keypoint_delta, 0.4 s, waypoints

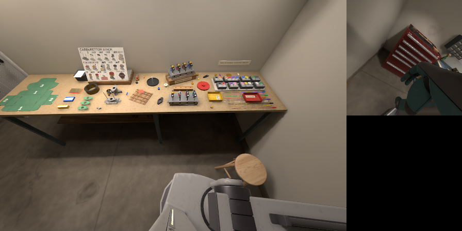R 728 674 -203, 0 100 1, -15 1 -99, 40, tips 14 20 122, 24 75 123, 6 75 123, -9 31 79, -19 32 71. Base. Camera 1679, 0 82 58, 100 0 0

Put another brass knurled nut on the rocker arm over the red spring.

R501500501498501495500500504t500500500m500499500r499500499l500500500 B438427501
